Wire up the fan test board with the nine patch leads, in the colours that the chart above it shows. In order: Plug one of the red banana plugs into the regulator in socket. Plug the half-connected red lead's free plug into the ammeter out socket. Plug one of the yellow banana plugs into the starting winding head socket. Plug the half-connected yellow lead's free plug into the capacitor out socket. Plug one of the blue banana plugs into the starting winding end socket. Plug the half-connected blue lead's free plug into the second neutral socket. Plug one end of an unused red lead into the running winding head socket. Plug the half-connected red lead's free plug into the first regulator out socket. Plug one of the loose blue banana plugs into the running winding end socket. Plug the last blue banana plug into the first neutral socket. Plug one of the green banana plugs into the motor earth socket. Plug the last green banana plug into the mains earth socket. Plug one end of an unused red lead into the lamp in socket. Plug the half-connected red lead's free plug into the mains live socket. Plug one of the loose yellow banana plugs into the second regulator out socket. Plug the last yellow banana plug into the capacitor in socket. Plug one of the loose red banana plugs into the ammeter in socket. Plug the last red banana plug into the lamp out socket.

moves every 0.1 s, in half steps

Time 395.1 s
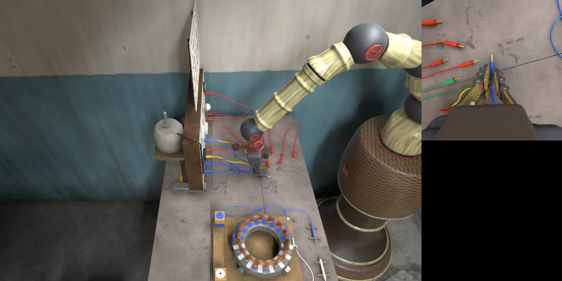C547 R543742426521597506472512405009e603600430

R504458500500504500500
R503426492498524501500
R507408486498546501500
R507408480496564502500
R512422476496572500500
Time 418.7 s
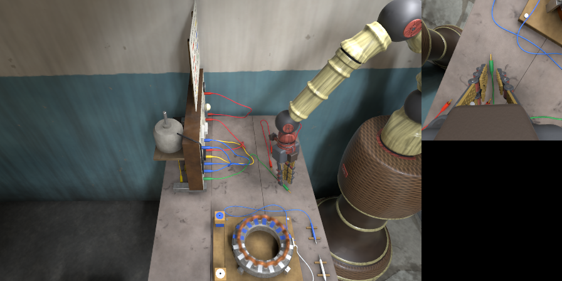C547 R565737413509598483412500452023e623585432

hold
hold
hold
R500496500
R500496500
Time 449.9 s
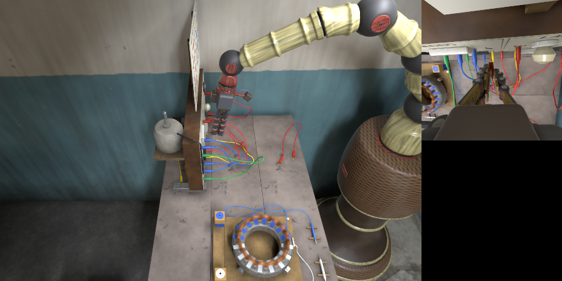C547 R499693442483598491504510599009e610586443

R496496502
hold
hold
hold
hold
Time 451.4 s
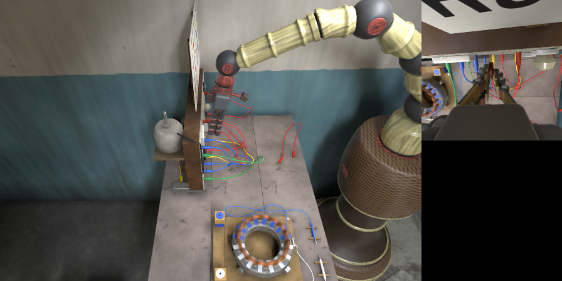C547 R496692442482598491505510599009e608588443

R490496502
hold
R499496503
hold
hold
R494496502
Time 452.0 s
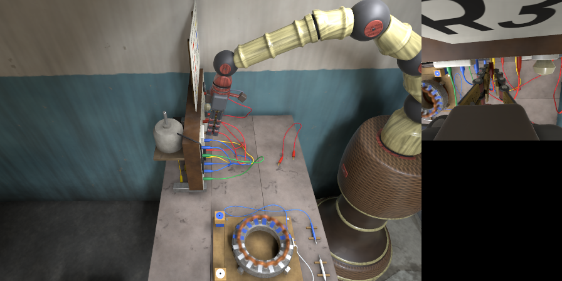C547 R494692442483598491505510599009e607589443

R488496503
R482494503499500503500
R480492504500500506500
R480490504500502511500
R477488503500502515500
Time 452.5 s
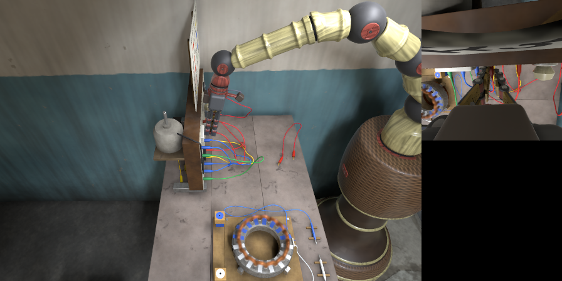C547 R492692442482598491505510599009e605591443

R480488504
hold
R484488504501502508500
hold
hold
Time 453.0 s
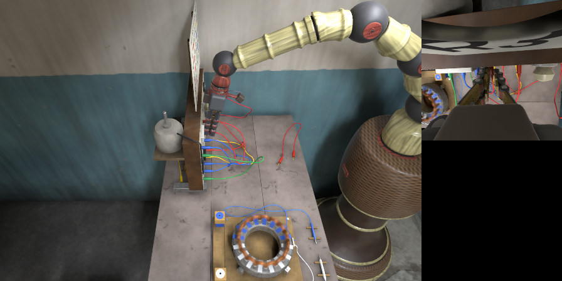C547 R491692442479597491505510599009e605591443

R494492502500500504513
R503496501500500500500
R504496500
hold
hold
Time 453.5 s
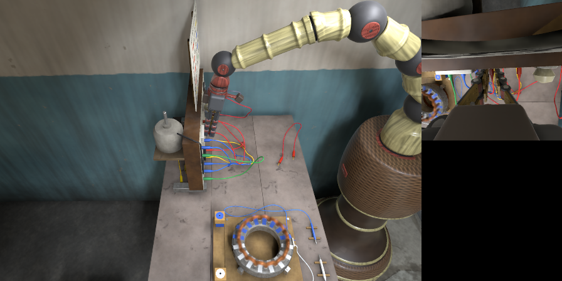C547 R491693442480598491505510599014e605590443

R507494501
hold
hold
hold
hold
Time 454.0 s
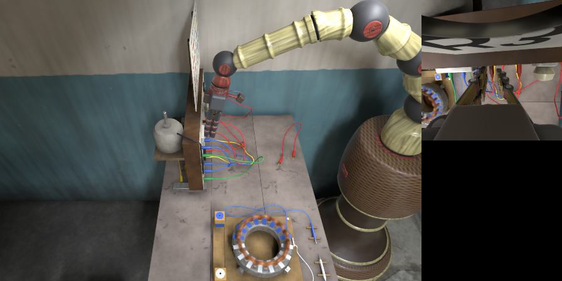C547 R491692442479597491505510599023e606590443

hold
R514482503
R528466504
R556448501506500500500
R581444497513500499500
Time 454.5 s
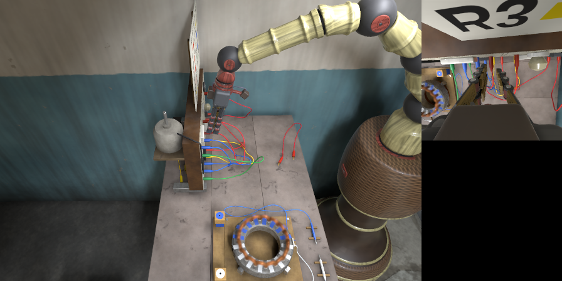C547 R495688442479597491505510599023e612584442

R579454494515500500500
R562472494513500499500
R533490497
hold
hold
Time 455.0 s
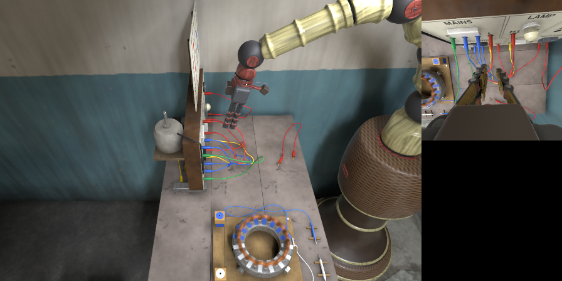C547 R510680441479598501505500600023e624576439

hold
hold
hold
R504494500
R504494500
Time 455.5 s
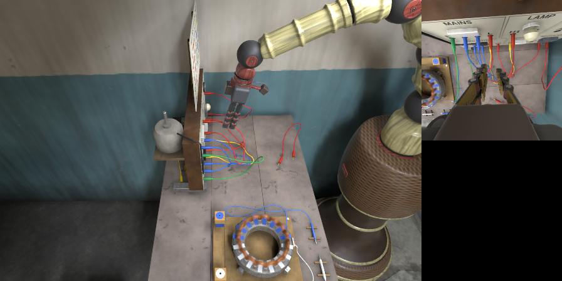C547 R510680441480598501505500600023e624576439

hold
hold
hold
B500503500
B499511500
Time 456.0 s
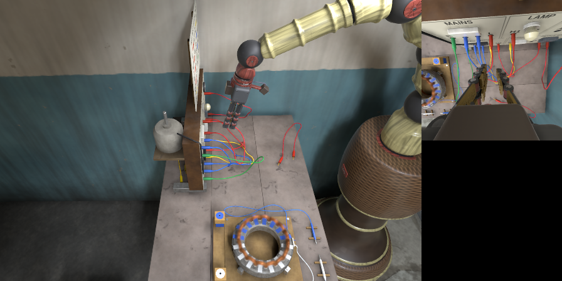C547 R510680440480598500505501600023e624576439

B499522500
B498533500
B498543500
B497552501
B497557501
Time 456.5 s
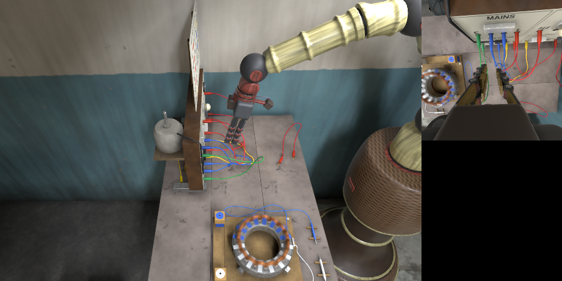C547 R511680421480598500504501600023e625576420

B497560500
B497561500
B496559501
B497555501
B497548500
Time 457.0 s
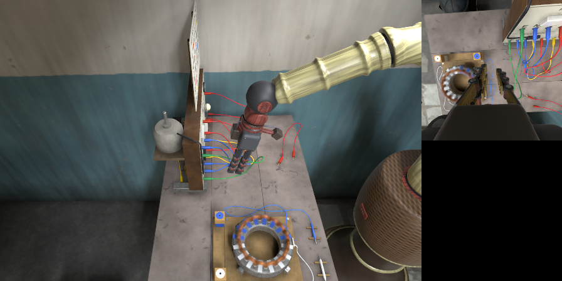C547 R512680386480598501504500600023e626576388

B498539500
B498529500
B499518500
B500508500
B505505499
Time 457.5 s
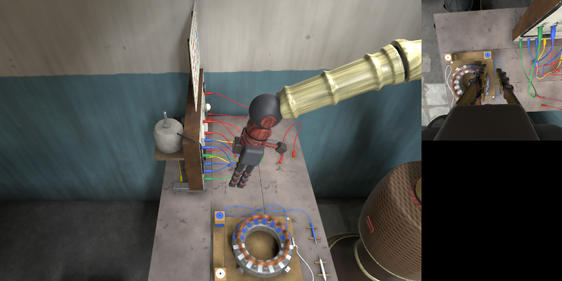C547 R512680375480598501504500600023e626576375

B512510495
B519517492
B525524490
R500498494 B530529488
B534532486
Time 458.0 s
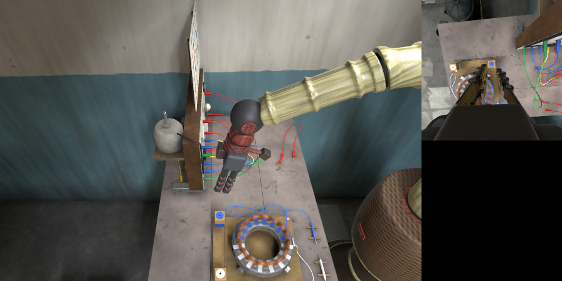C547 R499680371480598501508500600023e615576367

B535533485
B535532485
B533531486
B530528488
B525524490
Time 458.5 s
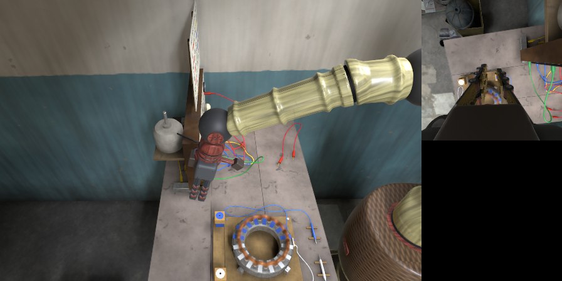C547 R481680365480598502513500599023e597576355

B519518493
B512511495
hold
hold
hold
